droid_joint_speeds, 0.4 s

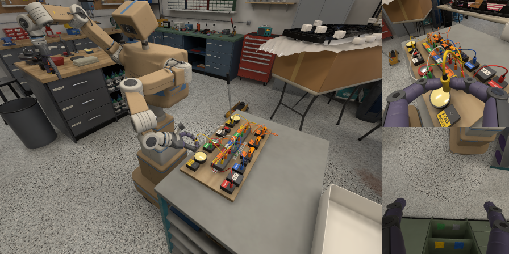R joints 148 10 -146 67 -84 64 32, 429 -290 1225, 2 0 -100, 0 100 0, 126, tips 0 -74 146, 0 74 147. L joints 90 -14 99 84 67 64 70, 223 521 1031, -81 40 -42, 47 88 -8, 8, tips 0 13 130, 0 -11 130. Torso joints 527. Base. Camera 706 846 1551, -64 -48 -60, -60 80 0

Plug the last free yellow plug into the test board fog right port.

[0.00, 0.00, 0.00, 0.00, 0.00, 0.00, 0.00, 0.00, 0.000, 0.000, 0.000, 0.000, 0.000, 0.000, -0.13, 0.12, 0.28, -0.24, -0.11, 0.04, 0.25, 1.00, 0.000, 0.000, 0.000, 0.000, 0.000, 0.000, 0.000, 0.000, 0.000, 0.000]
